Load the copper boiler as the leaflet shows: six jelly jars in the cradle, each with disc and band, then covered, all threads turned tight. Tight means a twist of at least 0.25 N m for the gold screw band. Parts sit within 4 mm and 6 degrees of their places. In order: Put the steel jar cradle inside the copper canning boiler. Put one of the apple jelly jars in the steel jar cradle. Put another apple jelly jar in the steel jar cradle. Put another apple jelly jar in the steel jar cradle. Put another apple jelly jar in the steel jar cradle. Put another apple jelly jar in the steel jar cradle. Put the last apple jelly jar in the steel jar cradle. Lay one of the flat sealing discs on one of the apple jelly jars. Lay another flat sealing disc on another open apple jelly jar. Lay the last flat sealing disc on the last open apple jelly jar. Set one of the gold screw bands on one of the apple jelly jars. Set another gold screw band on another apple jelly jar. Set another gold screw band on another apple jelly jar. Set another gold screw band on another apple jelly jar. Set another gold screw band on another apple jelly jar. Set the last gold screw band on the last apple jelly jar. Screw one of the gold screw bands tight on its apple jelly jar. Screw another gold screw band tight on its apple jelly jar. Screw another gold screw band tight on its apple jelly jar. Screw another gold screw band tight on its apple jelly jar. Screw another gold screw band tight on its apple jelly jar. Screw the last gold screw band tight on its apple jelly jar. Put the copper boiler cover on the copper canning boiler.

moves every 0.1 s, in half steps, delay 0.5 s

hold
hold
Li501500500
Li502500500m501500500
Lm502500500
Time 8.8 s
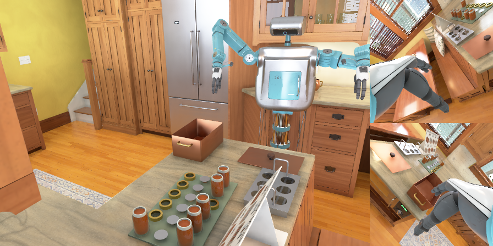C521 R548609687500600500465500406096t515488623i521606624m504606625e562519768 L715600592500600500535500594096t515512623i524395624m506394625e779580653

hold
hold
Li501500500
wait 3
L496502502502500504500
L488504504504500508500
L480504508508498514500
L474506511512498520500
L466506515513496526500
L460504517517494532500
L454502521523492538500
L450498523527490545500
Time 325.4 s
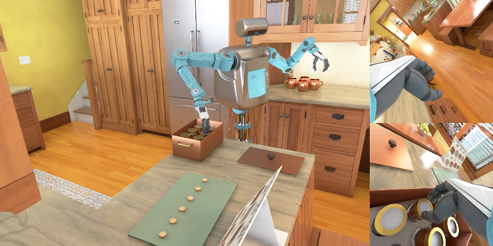C521 R522651618499600500520500402034t515523624i524572625m507571625e490559692 L746602768500600500425500566044t515482624i524424625m506424626e706604831

R500502502502454498500
R500502502502448500500
R502502500500426500500
R502502500500406500500
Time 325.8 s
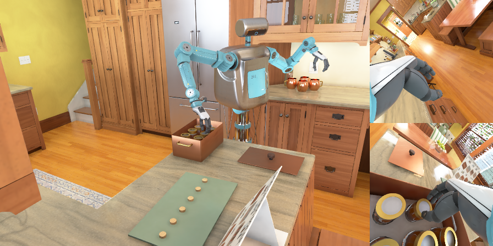C521 R522651618499600499549500413034t515523624i524572625m507571625e497547681 L746602768500600500425500566044t515482624i524424625m506424626e706604831

R500502502500398500500
R498500502500398500500
R500500502502398500500
R500500502502398502500
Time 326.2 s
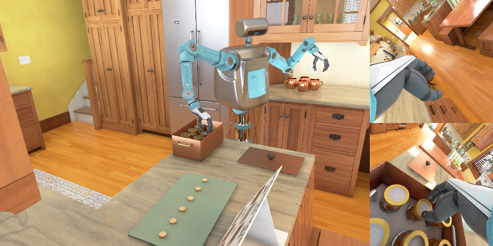C521 R522651618500600500578500437034t515523624i524572625m507571625e504543670 L746602768500600500425500566044t515482624i524424625m506424626e706604831

R500500500500396500500
R500500500500396500500
R500502502500398500500
R500500500500410502500
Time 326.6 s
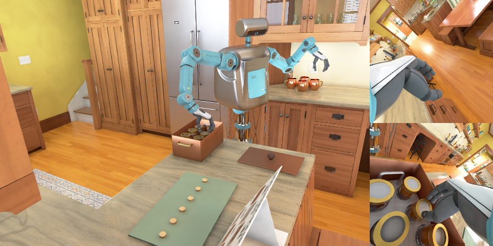C521 R522651618500600499600500506034t515523624i524572625m507571625e508551661 L746602768500600500425500566044t515482624i524424625m506424626e706604831

R500500498500446502500
hold
hold
hold
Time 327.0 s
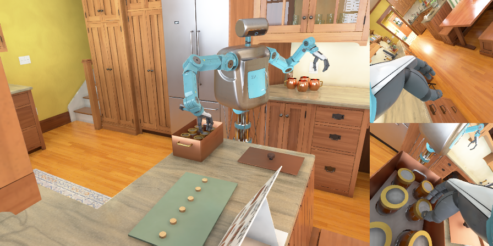C521 R522651618501600500569500572034t515523624i524572625m507571625e509563656 L746602768500600500425500566044t515482624i524424625m506424626e706604831

hold
R500516500
R500530500500506500500
R500524502500540500500
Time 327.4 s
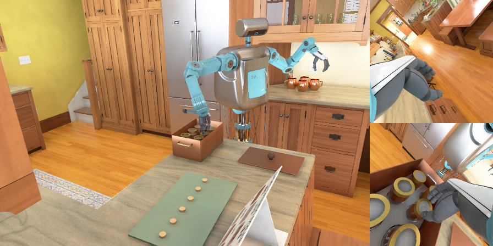C521 R522651618500600500542500591034t515523624i524572625m507571625e509572656 L746602768500600500425500566044t515482624i524424625m506424626e706604831

R500522502500578498500
R498520502502598498500
R498520500502602498500m499501501
R498520500502604500500
R496520502502600498500m499502501
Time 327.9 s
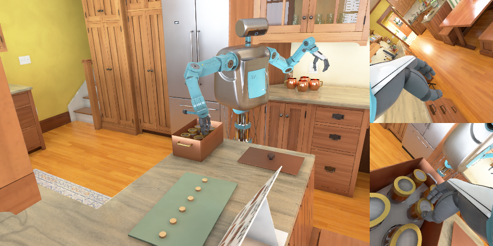C521 R522653618500600500543500590034t515523624i524572625m507571625e509575656 L747602769500600500425500566044t515482624i524424625m506424626e706604831

R494524502502578498500t500500501
R492528504502556498500
R492532504502544498500t502500501
R490532504502546498500
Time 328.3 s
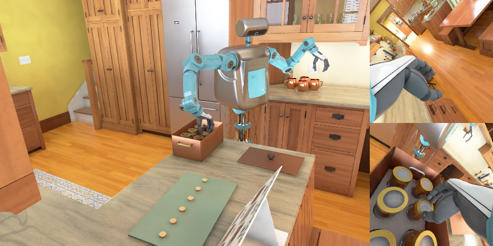C521 R523653618500600499588501548034t515522624i524572625m507571625e510560656 L747603769500600500425500566044t515482624i524424625m506424626e706604831

R492532502504560502500t504502500m500502502
R494532500504576502500t505502501
R494530500504584502500t506502501i499500501m499501503
R492530500504584502500t507502500e465500545
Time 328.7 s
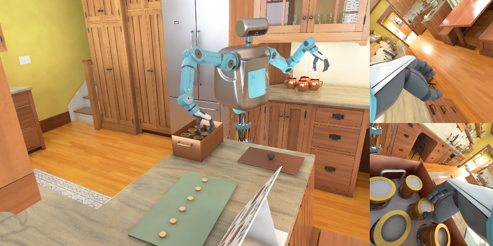C521 R523653618500600499600500494035t513521624i524571625m506571624e510551659 L747603769500600500425500566044t515482624i524424625m506424626e706604831

R490524504504570500500i498500500m499501503
R490518506506552500500t506502500
R492514506506538502500
R494510504506530502500t505502500
